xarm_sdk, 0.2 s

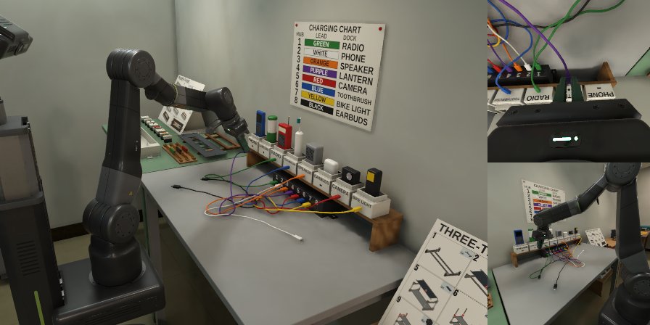R 595 183 141, 47 2 -88, -4 100 0, 9. Base. Camera -68 -1038 610, 44 82 -36, 88 -47 1
arm.set_servo_cartesian([594.6, 183.5, 141.3, -179.9, 28.3, -177.4])
arm.set_gripper_position(67)
base.move(0.0, 0.0, 0.0)

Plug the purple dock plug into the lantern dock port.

arm.set_servo_cartesian([625.2, 182.3, 128.4, -179.8, 28.2, -179.9])
arm.set_gripper_position(0)
base.move(0.2, 0.0, 0.0)
